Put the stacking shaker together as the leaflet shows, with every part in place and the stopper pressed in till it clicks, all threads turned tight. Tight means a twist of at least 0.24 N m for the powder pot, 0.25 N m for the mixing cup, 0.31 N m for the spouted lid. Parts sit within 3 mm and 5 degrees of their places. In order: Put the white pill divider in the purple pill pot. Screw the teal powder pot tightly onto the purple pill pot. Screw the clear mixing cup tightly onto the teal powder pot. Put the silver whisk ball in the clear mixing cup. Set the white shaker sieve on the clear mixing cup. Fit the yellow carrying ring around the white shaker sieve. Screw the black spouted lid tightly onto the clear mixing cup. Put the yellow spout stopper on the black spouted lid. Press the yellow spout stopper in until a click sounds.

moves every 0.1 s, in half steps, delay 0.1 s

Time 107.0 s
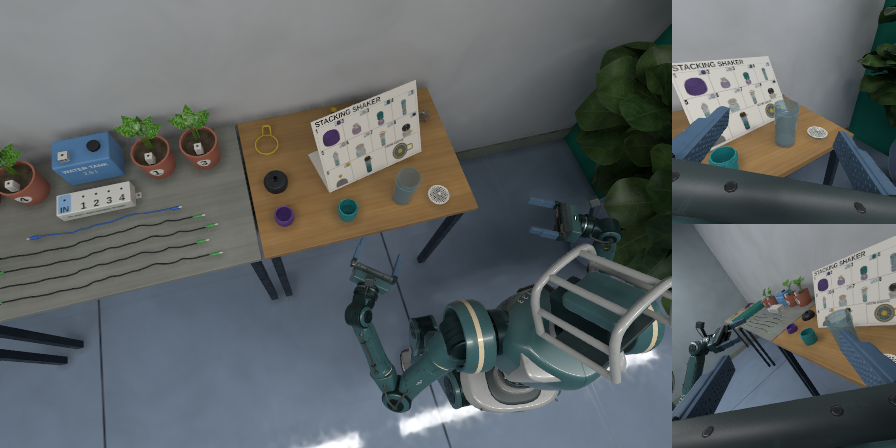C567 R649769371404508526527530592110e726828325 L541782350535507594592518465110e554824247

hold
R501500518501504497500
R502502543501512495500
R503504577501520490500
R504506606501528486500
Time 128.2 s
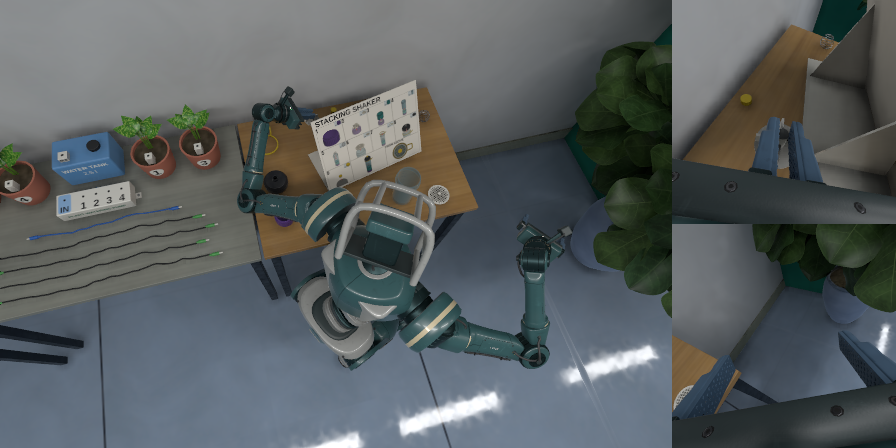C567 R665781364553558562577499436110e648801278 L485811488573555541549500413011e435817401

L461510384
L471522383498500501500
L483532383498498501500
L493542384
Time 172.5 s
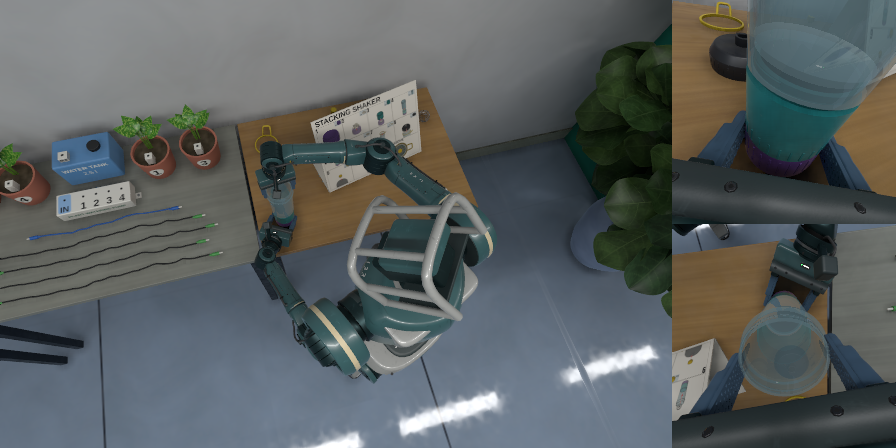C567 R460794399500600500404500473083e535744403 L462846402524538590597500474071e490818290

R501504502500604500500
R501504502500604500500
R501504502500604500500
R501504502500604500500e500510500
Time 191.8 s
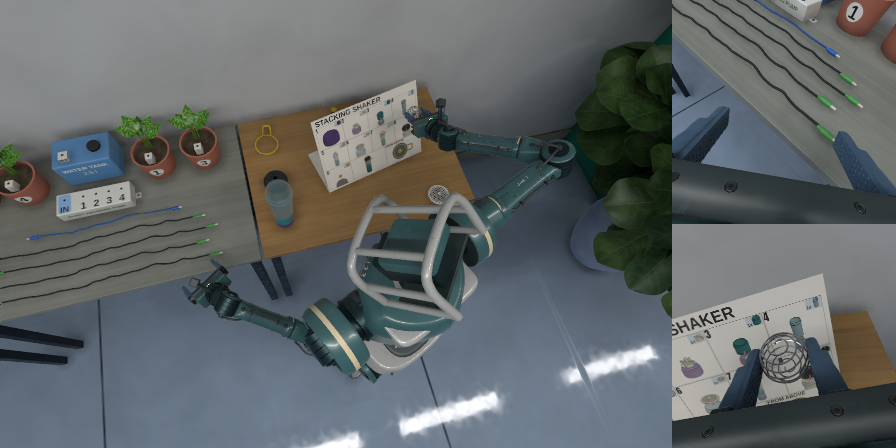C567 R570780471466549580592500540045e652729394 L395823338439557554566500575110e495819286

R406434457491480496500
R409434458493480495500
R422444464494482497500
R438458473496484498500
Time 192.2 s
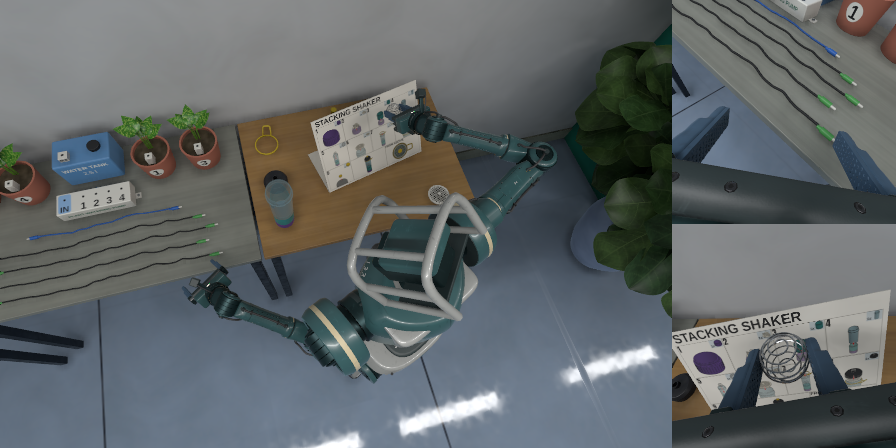C567 R552768463458555572586500551045e645747403 L395822338439557554566500575110e495819286

R466476485
R488492495499498498500
hold
hold
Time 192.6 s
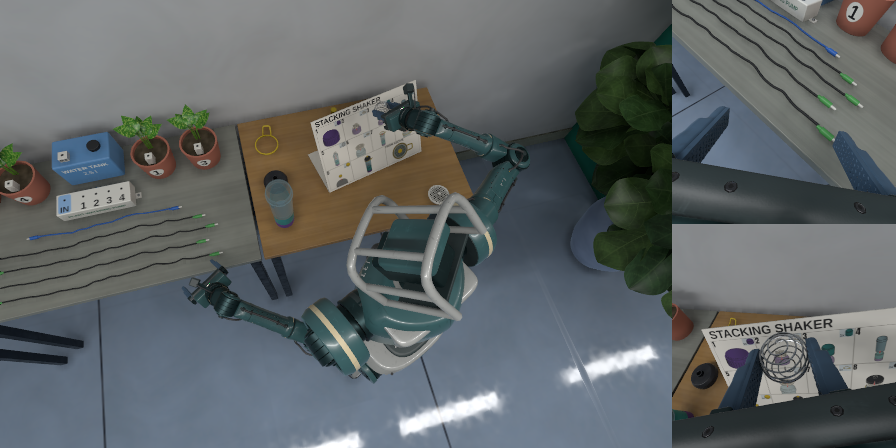C567 R541761458452557567581500558045e636757410 L395823338439557554566500575110e495819286

hold
hold
hold
L500498500e492502479
Le488502472
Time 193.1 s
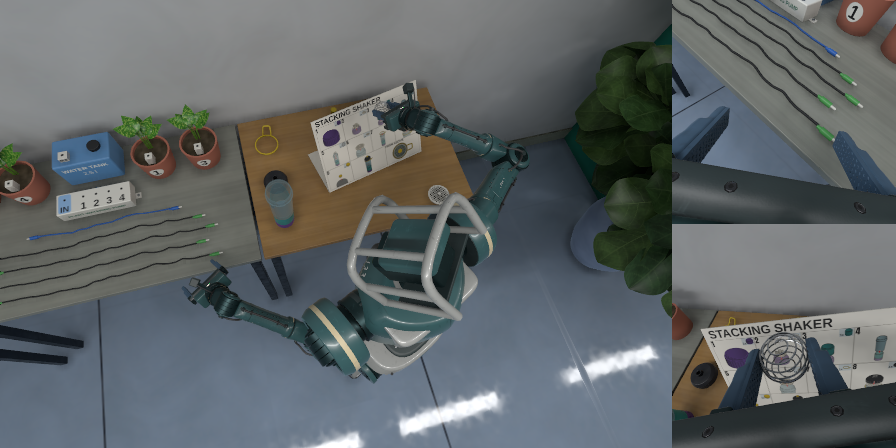C567 R541761458453558567581500558045e636757410 L395823338439557554566500575110e495819286

hold
hold
hold
B501501501
B503504501
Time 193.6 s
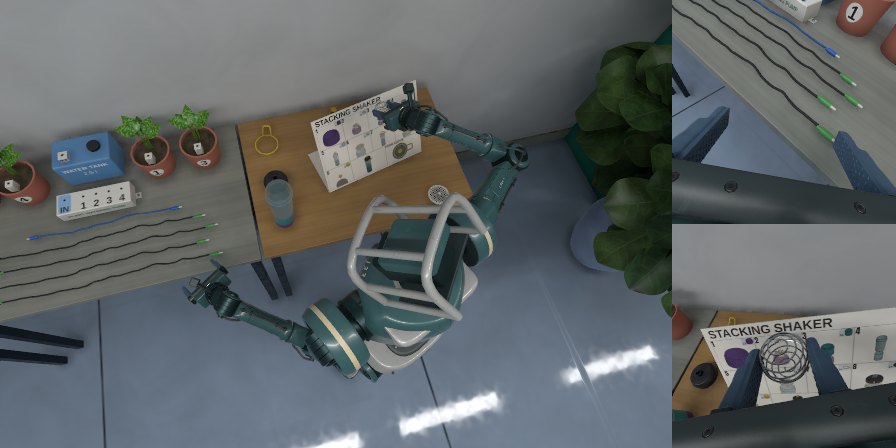C567 R541761458453558567581500558045e636757410 L395822338439557554566500575110e494819282

B507510501
B511516501
B516522501
L497502499 B519527501
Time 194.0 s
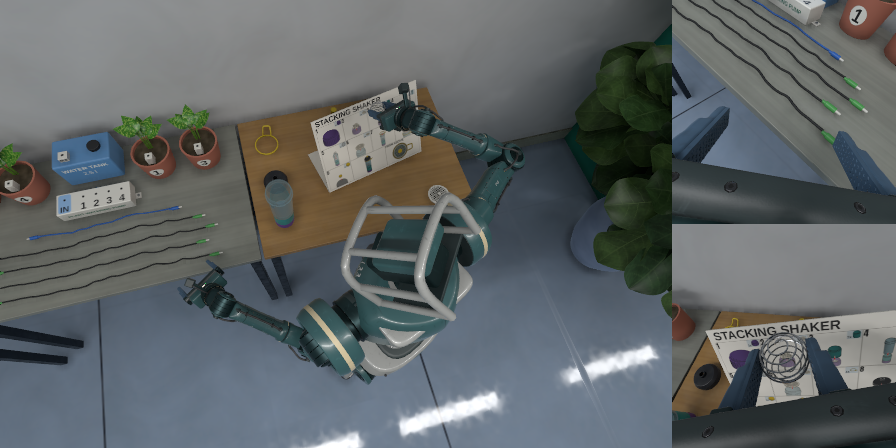C567 R536761458452557566581500558045e631757410 L391822337439557554566500575110e489819282

B521530501
B523533502
B525535502
B526535502
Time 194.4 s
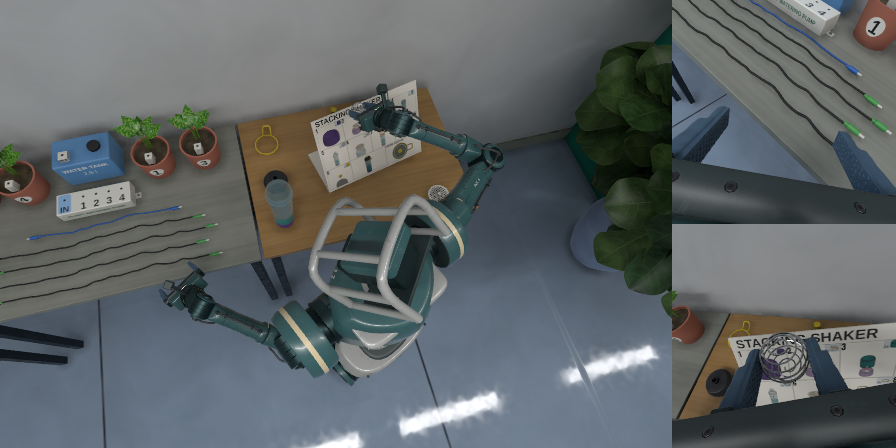C567 R520761457452558566581500559045e615757409 L375822336438557554566500575110e474819280

B525535502
B524534502
B522532502
B520528502
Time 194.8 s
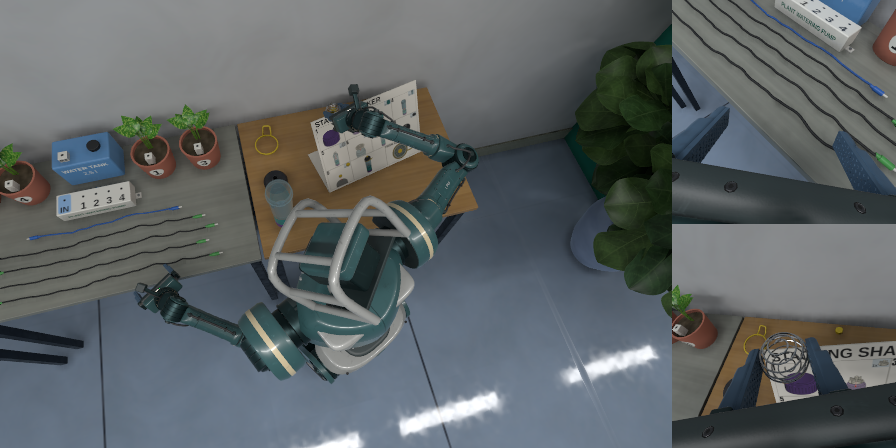C567 R500761455452558566581500559045e595757408 L356822333438557554565500576110e455819279

B517524502
B514519501
B510514501
B506508500
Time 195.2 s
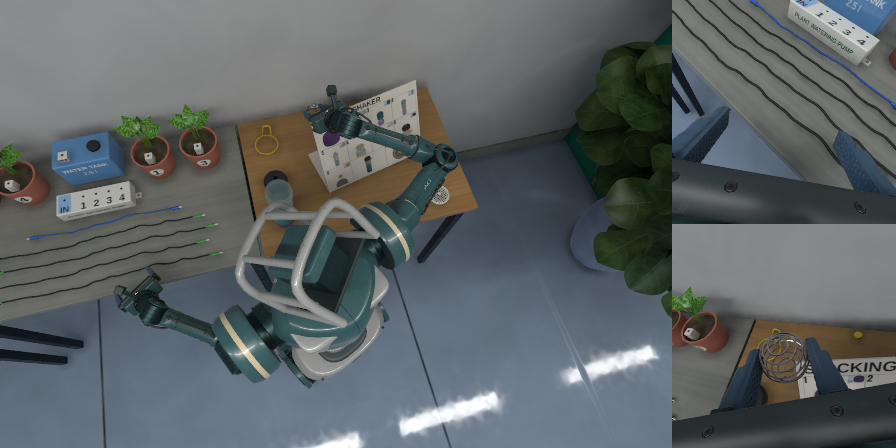C567 R487761454451558566580500560045e581757408 L343823332438558553565500576110e442819277

hold
hold
hold
hold
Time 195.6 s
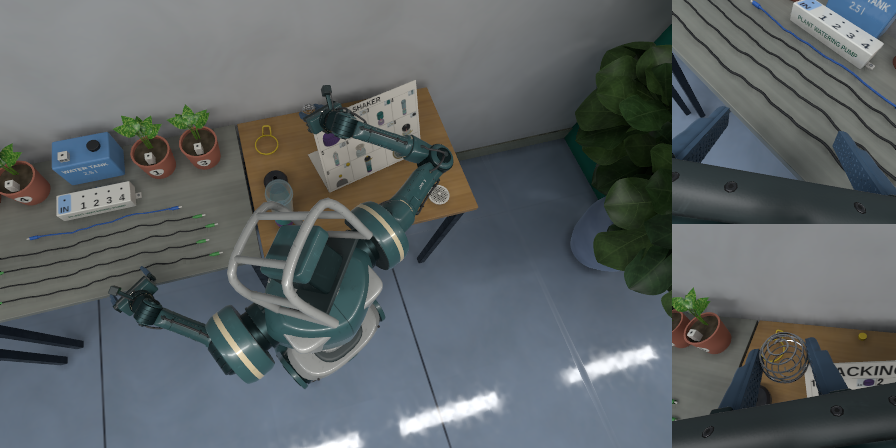C567 R484761454451558566580500560045e579757407 L340822332438557553565500576110e439819277

hold
hold
R492508482493500495500
R481516460483502487500
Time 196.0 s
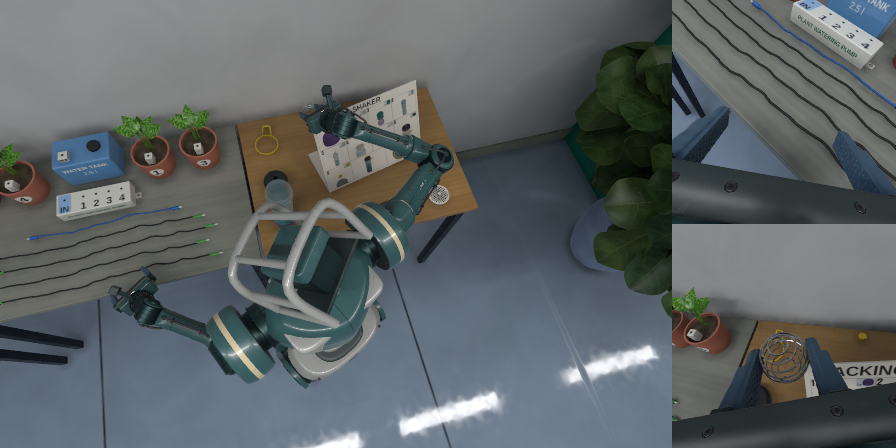C567 R484761454451558566580500560045e579757407 L340822331438557553565500576110e439819277

R467528431471504478500
R460536410461504472500
R458536400460504470500e383510542
R461536398460504470500e400484535
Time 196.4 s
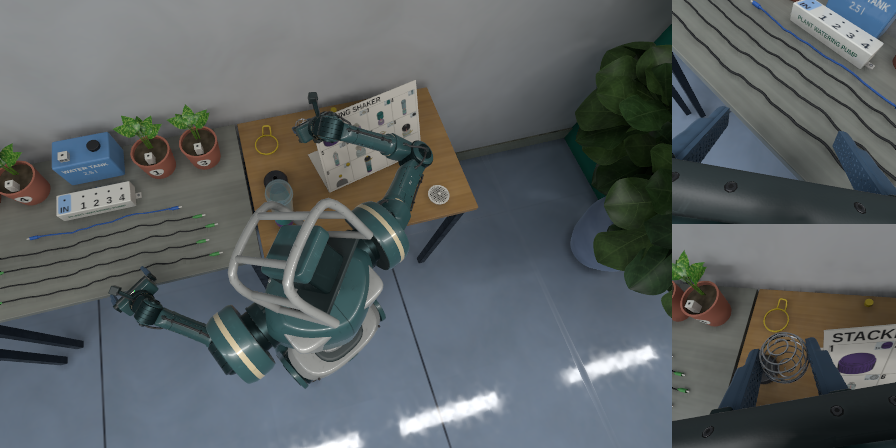C567 R477767441462576553582501558045e562763415 L340822331438557553565500576110e439819277

R463540397458506471500e412464528
R462542395455510470500e418458522
R460540396455512470500e417458516
R458538400457514474500e423462510
